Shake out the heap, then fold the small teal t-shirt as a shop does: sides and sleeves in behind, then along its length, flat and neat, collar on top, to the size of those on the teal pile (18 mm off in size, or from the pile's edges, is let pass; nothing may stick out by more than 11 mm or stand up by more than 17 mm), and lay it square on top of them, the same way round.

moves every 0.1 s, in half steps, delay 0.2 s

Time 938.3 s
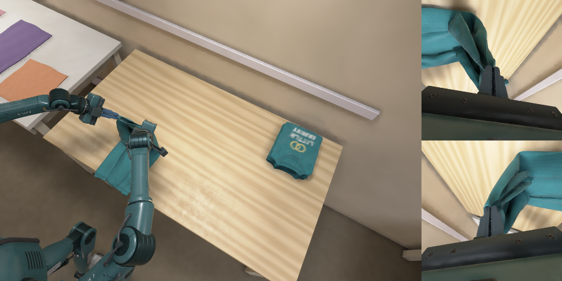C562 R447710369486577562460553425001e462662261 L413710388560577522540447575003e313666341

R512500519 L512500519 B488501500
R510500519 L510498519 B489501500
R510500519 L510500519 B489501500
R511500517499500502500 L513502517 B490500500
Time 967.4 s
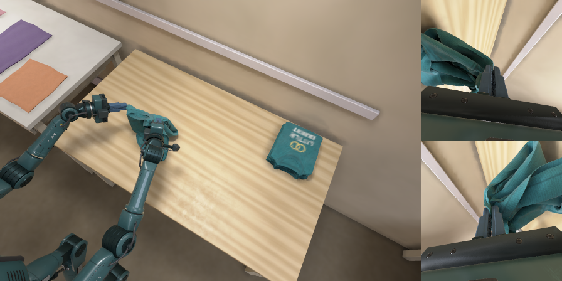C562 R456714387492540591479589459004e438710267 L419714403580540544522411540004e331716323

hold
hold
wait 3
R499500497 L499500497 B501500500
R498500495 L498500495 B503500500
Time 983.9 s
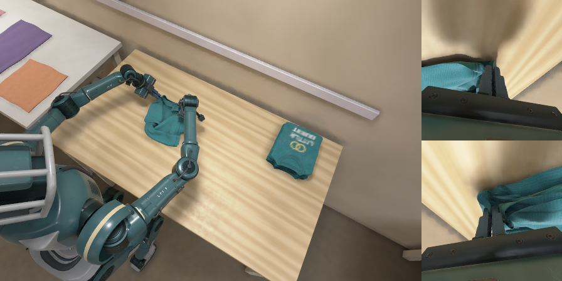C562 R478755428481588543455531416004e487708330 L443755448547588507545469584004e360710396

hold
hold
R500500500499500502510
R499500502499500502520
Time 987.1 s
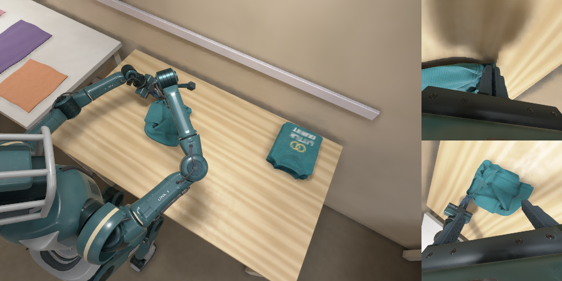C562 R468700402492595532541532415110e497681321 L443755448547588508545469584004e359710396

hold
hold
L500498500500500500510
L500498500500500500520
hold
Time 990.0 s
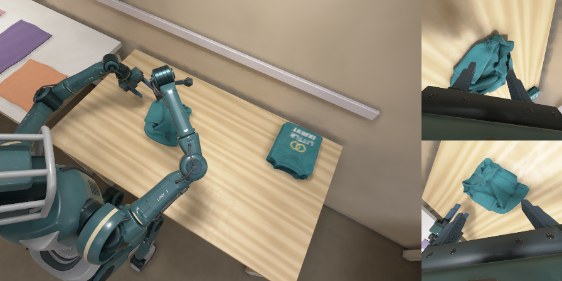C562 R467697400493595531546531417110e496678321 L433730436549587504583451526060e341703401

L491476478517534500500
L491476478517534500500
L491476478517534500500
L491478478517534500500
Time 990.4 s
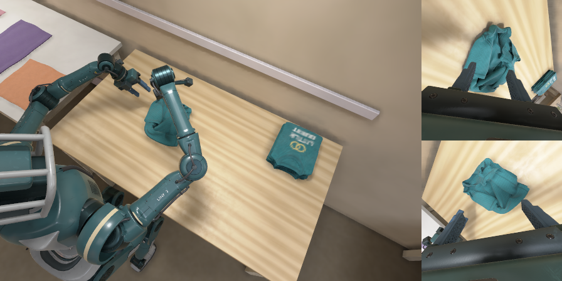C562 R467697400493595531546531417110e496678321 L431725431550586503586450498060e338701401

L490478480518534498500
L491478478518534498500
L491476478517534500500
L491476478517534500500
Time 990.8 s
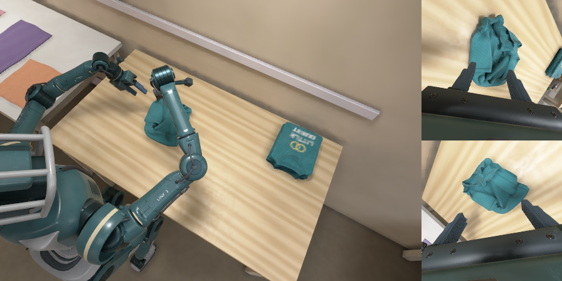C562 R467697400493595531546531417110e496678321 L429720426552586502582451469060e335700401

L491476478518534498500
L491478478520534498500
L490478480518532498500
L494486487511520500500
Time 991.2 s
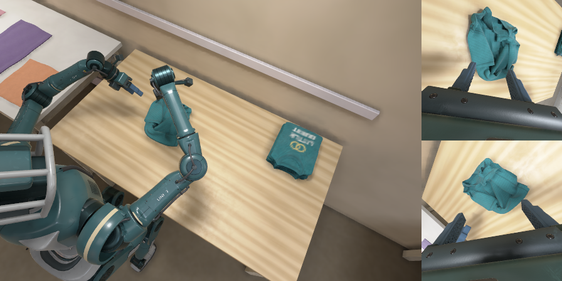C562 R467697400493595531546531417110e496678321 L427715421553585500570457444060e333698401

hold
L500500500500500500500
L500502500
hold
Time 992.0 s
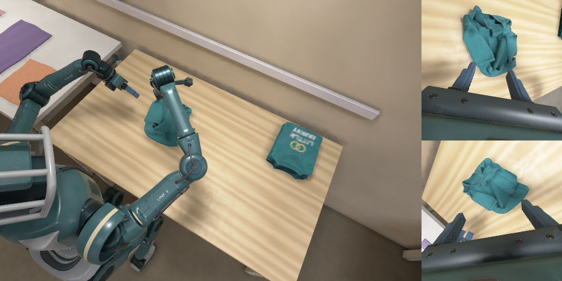C562 R467698399493595531548530418102e498679319 L427713419552585500564461434054e333698401

R561504435503472497500 L544526471493480513500
R559504436503472497500 L542528472494478511500
R561504437503472499500 L542528470494480511500
R561506435501472498500 L542528470493480513500
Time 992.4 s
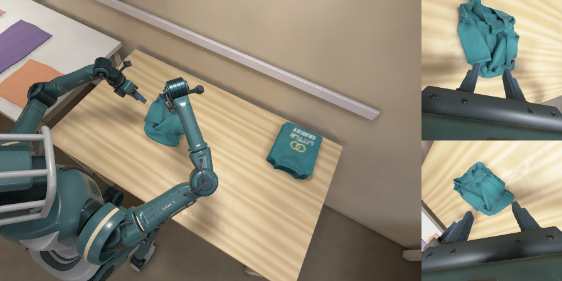C562 R480698386489594532564531429066e508683305 L436718413545589502575464445045e343697401

R561506435501472496500 L542528472495480513500
R561504437503472497500 L542528472496480511500
R558506438503472497490 L544526471497480509497
R544510448506472496500 L544530471500484513500
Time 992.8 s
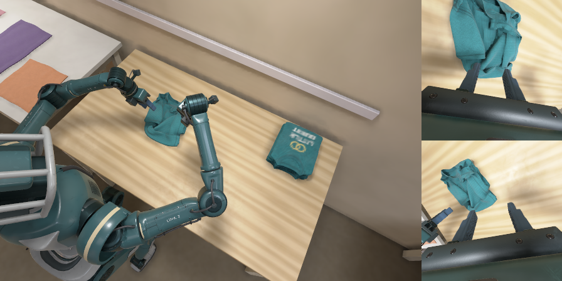C562 R493699372485594531578531445060e514686290 L445725407536593504586469459045e355697399

R531516460506470496500 L544532471504488514500
R525518466508468496500 L544532473505490515500
R525520466508468494500 L544532473505490515500
R525520466508468494500 L546532472504490514500
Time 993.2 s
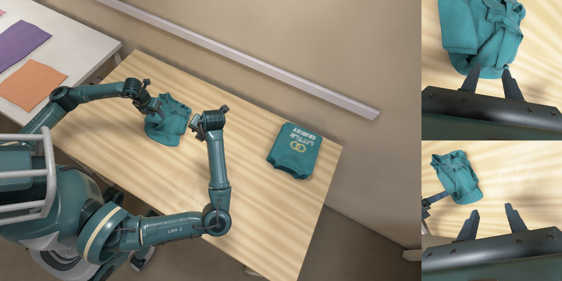C562 R502702362481593531588530464050e516689280 L454731401526596508592477469042e369696395

R525518466508468494500 L546532472504490514500
R525518466508468494500 L544532471503490516500
R523518466508468496500 L544532471503490516500
R523518466510468497500 L544532471501490515500
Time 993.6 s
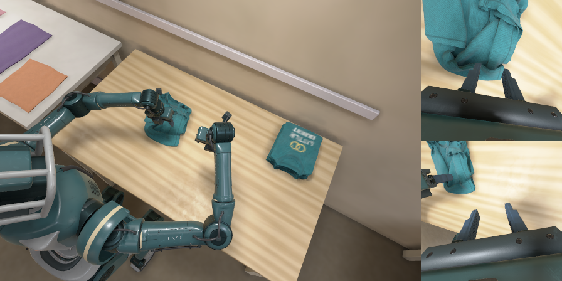C562 R507706355478592532595527488050e517692271 L464738395514598513596489476042e384695387

R522518468510470497500 L542532472500492513500
R514514477505480498500 L526528481499496508500
R506508489503490499500 L508526494501498503500
R502504494503494499500 L501524503
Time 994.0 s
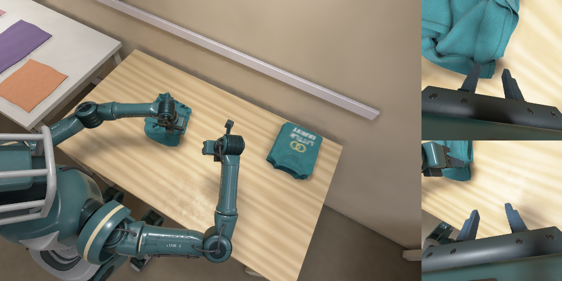C562 R512710347473591532596525511050e517693263 L473745389503599513598499482042e397695375

R502504494 L500522500
R503504492502496501500 L501524498
R502506494502496501500 L500524500
R502506494502496501500 L500524500
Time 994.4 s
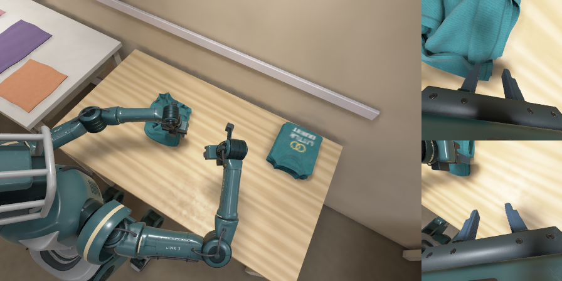C562 R513711346472590533596524516050e517694262 L473750389502599514598500482042e397698374

R502504494502496501500 L500524500
R502504494502496501500 L500524500
R502504494502496501500 L500522500
R501502496500496500500 L500514500
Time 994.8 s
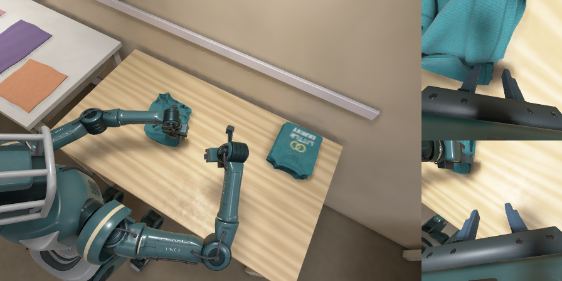C562 R513712345471590533595524519050e516694260 L473755389502599514598500482042e397701374

R501500498
hold
hold
L497500501500500500493
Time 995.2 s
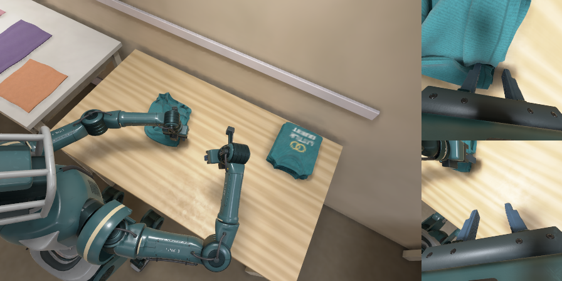C562 R513712344470590533595524521050e516694260 L473758389503599514598500482042e397702374

L493500502500500500486
L491500501
L491500501500500500490
L490500503
L493500502500500500490
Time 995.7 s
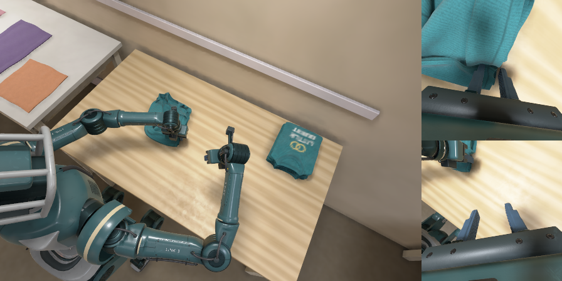C562 R513712344470590533595524521050e516694260 L472757389503599514598500482028e396702375

L493500502500500500490
L491500501500500500494
L489500502500500500494
L491500501
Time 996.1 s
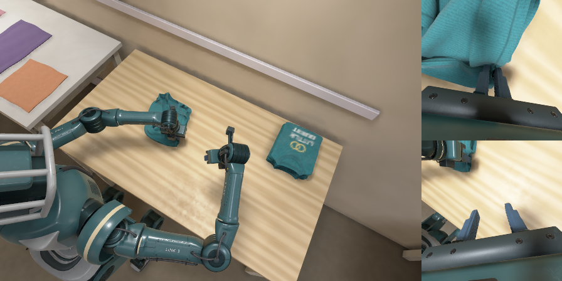C562 R513712344470590533595524521050e516694259 L470757389503599514598500482007e393702378

L493500502
hold
hold
hold
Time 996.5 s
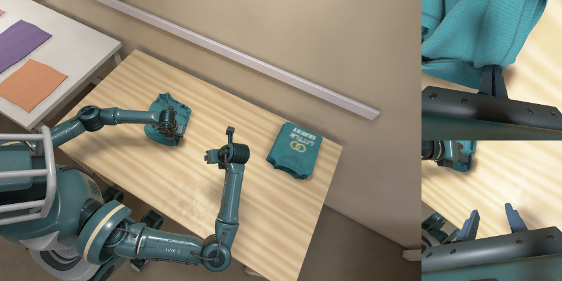C562 R513712344470590533595524521050e516694259 L468757390503599514598500482003e392702379

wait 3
L497488497
L493476495500502500500
L491470495
L491472495499502502500
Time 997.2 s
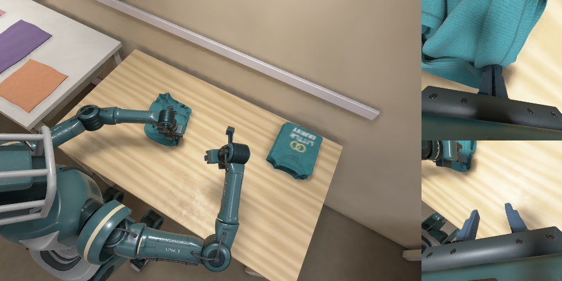C562 R513712344470590533595524521050e516694260 L468755389503599514598500482003e391701380

L492472493499504502500
L492472493
L489472494500502500500
L491472495500502500500
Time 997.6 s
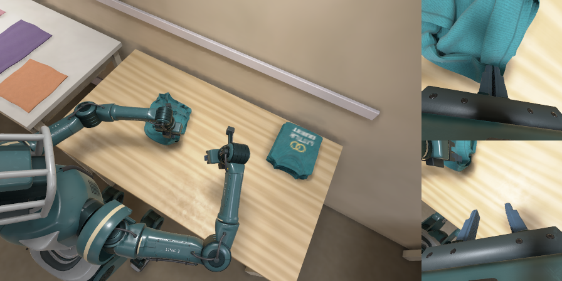C562 R513712344470590533595524521050e516694260 L466749388503599514598500480003e390699382

L491472495500504500500
L492474493
L495484496
L498494499
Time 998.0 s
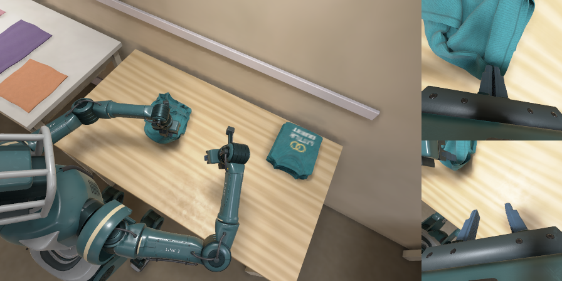C562 R513712344470590533595524521050e516694260 L464743386503599514597500477003e388696384

hold
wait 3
R496498505501498498500 L484496486494494498500
R491496507501494496500 L468494470491486495500
R488494511501492496500 L461494465489482494500
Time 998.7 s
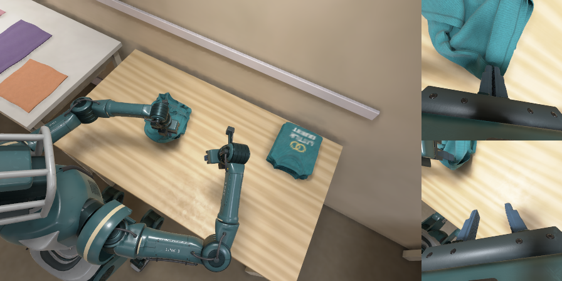C562 R513712344470590533595524521050e516694260 L464742386503599514598500478003e386696385

R490496511501492496500 L464494464489482494500
R492496512499492496500 L463494466489482496500e471522517
R490496511499492496500 L461492465488482498500
R490496511501492496500 L461492465488480498500
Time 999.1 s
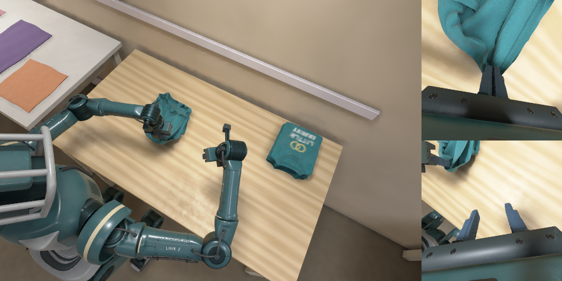C562 R511711346471590532594521527050e517694263 L456741378507600507599494491003e379699390

R490496511502492494500 L462492463490480499500
R490494509502492494500 L462494463489482500500e474500514
R488494511501492496510 L461494467487482500500e469492517
R485496514501494496500 L456498474487480500500e462498518
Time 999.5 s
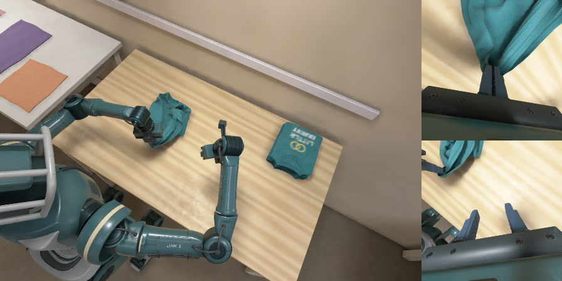C562 R509710349472591531593517532050e517694266 L448739371508600500600492506003e373702393

R479496516501494496500e501494515 L451504483490478499500
R479496516501494496500 L450508486490478499500
R478496515501494496500 L449506488491476497500
R478498515501494498500 L449506488490476499500
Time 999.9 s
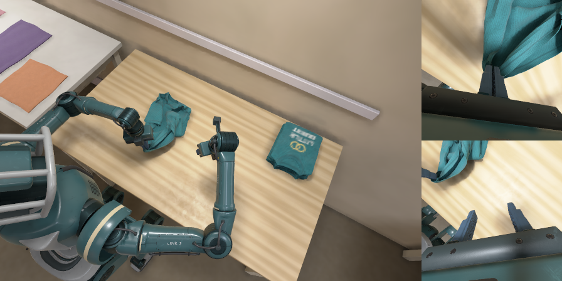C562 R505709352473592530592514537060e517693269 L438739366510599494597492521003e363703396

R477496517501494498500 L449506488488478498500
R479496518501494496500 L450506486488478498500
R479496516501494496500 L450506486490476499500
R478496515501494496500 L449506488489476500500
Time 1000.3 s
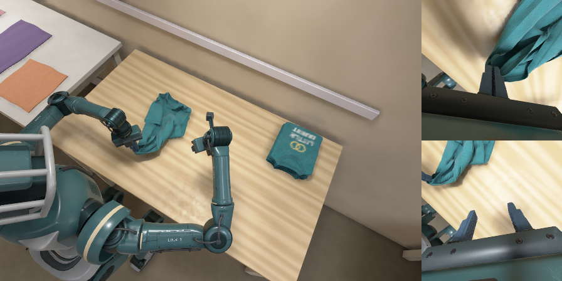C562 R501709355474592530590512541060e517693273 L427741363514598488592492538003e352707399

R478496515501494496500 L449506488489478500500
R477496517501494496500 L451504489487478500500
R477496517501494496520 L451506489487478500500
R474496520501492496500 L448510497490478499500
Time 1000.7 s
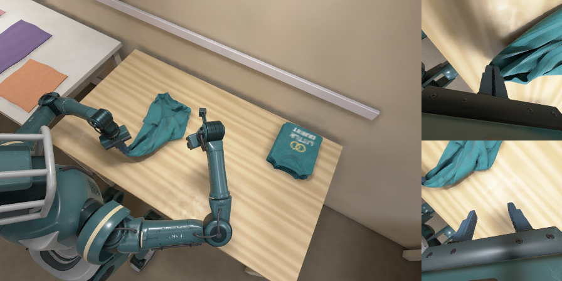C562 R496708359475592529588509546060e517693278 L416742360517597483584495554003e340710399

R469496523503492497500 L449512507490478499500
R466496524503492497500 L449514512487478500500
R466496524501492496500 L449514512485480499500
R466494524501492496500 L447514511488480498500
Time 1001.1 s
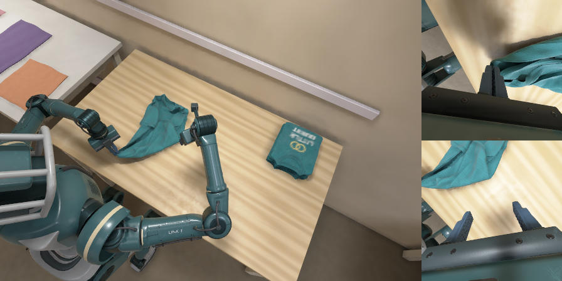C562 R490707363476592530586506551080e516692284 L405744361522595479573499568003e324713397

R464494523503494497500 L447514513488478498500
R464494523503494497500 L449514512487478500500
R466496524503492497500 L449514512487480500500
R466496524501492496500 L449514512487480500500
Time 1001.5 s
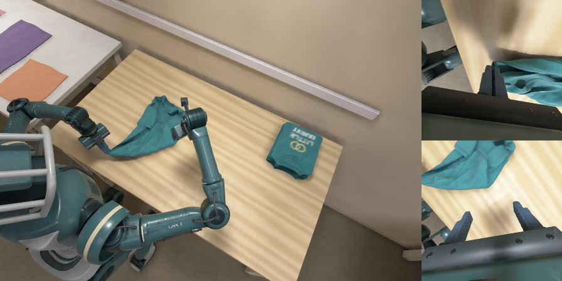C562 R482706368477593530583503555080e514692291 L394747363527593473562505579003e305713391

R469496523501492496500 L451512512487482500500
R480498514 L469508508491488501500
hold
R500500500
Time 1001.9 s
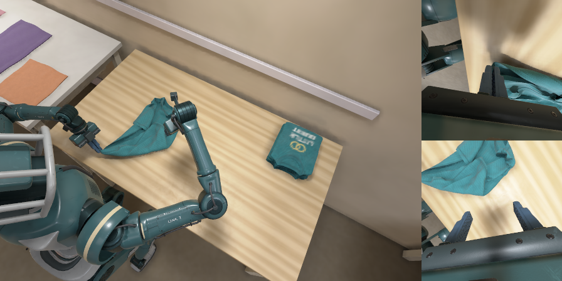C562 R475705373478593529580500560080e512691297 L384750365531590469550512586003e292709383

hold
hold
hold
hold
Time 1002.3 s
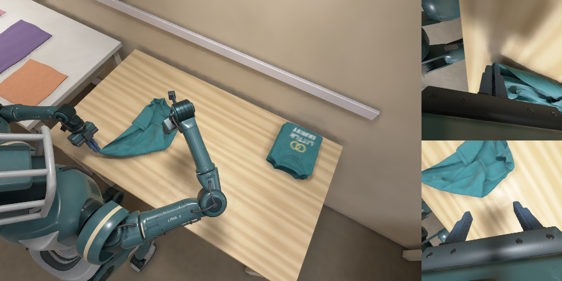C562 R475705373478593530580500560080e512691297 L383750366531590469549513586003e292709383

hold
R480522521499494497460
R458544540497488497500
R448554552495484496500
R450552550497484497500
R450552550497484497500
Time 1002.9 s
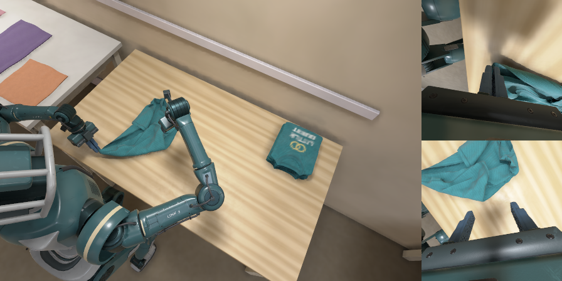C562 R468712380477594526575500566061e509693305 L383750366531590469549513586003e292709383

R448552550497484497500
R448552550497486497500
R449554548497486497500
R449552548498484495500
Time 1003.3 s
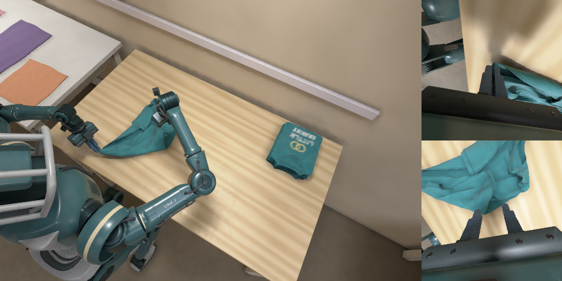C562 R458722389477595521568500573040e504696314 L383750366531590469549513586003e292709383

R450552550498484495500
R450552550498484495500
R454548545497486497500
R471530528499492497500
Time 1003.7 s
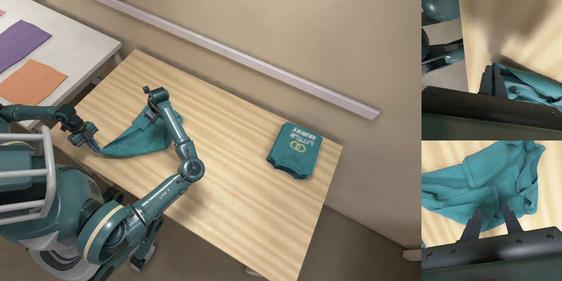C562 R446735401478596515558500582040e491699328 L383750366531590469549513586003e292709383

R490510509
hold
hold
R501516503497498497497
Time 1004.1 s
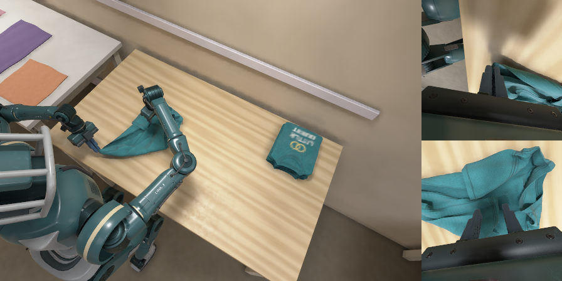C562 R442739405479597514555500584040e487700331 L383750365531590469549513586003e292709383

R502534507494496492500
R502544507494494492500
R502542507494496492500
R502542507495496490500
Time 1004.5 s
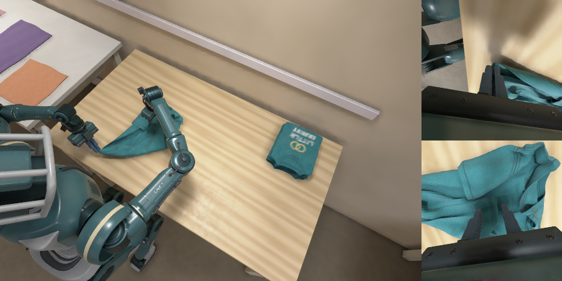C562 R443745406482598511553500585037e484701333 L383750366531590469549513586003e292709383

R502540507495496490500
R502532505
R501520503
R500514500
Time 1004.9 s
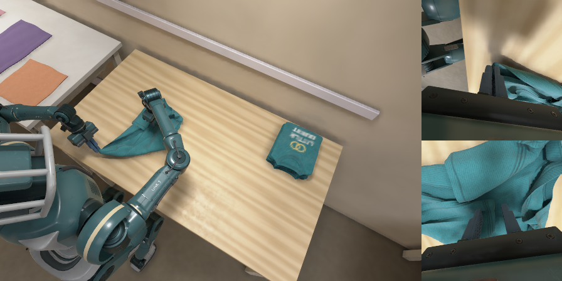C562 R443753407488599507551500586037e480703335 L383750366531590469549513586003e292709383

R500514500
R500516500
R500514500
R500508500
